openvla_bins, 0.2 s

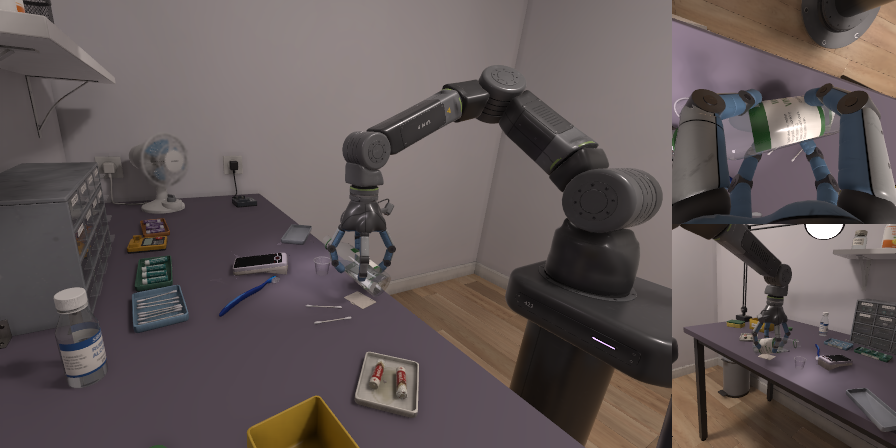R 54 94 724, -2 96 29, 3 29 -96, 70, tips 0 -45 146, 43 -1 146, -1 42 146, -41 1 146. Camera 375, 5 -95 -31

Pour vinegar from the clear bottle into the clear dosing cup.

129 130 128 123 128 123 94 128 128 128 128 128 128 128 128 128 128 128 128
